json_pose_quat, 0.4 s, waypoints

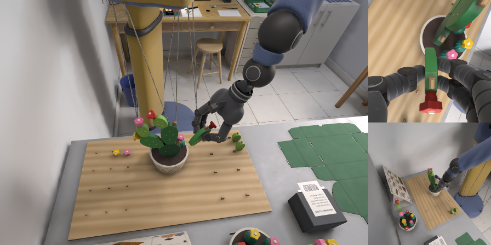R 377 -694 214, -39 -14 -91, -71 67 21, 10, tips 0 -16 176, 15 16 178, -15 17 177. Base. Camera 411 -1126 740, -15 65 -75, 96 28 4
{"arm": {"position": [0.377, -0.694, 0.214], "rotation": [0.212, 0.406, -0.889, -0.021], "gripper": 0.010, "thumb": [0.000, -0.016, 0.176], "index": [0.015, 0.016, 0.178], "middle": [-0.015, 0.017, 0.177]}, "base": [0.000, 0.000, 0.000]}

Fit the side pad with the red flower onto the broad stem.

{"arm": {"position": [0.357, -0.698, 0.222], "rotation": [0.221, 0.219, -0.950, 0.023], "gripper": 0.000, "thumb": [0.000, 0.003, 0.167], "index": [0.015, 0.000, 0.171], "middle": [-0.015, 0.003, 0.172]}}
